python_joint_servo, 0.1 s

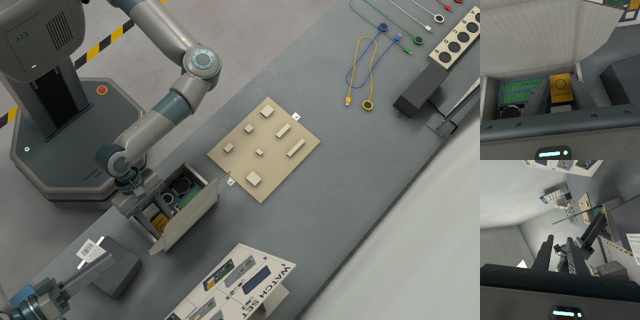R joints 53 37 -10 70 -58 89 60, 705 -283 216, 13 99 -3, -50 3 -87, 30. L joints 86 2 -87 91 -132 91 88, 703 -116 48, 61 0 -79, 1 -100 0, 47. Torso joints 608. Base. Camera 1005 -297 1395, -20 32 -93, 72 69 8
right.servo_j([0.920, 0.644, -0.182, 1.214, -1.006, 1.551, 1.042])
right.gripper.move(0.030)
left.servo_j([1.506, 0.032, -1.523, 1.580, -2.302, 1.592, 1.533])
left.gripper.move(0.047)
torso.move(0.608)
base.move(0.000, 0.000, 0.000)

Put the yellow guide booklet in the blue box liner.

right.servo_j([0.919, 0.644, -0.182, 1.215, -1.006, 1.550, 1.042])
left.servo_j([1.498, 0.032, -1.528, 1.579, -2.309, 1.587, 1.536])
left.gripper.move(0.044)
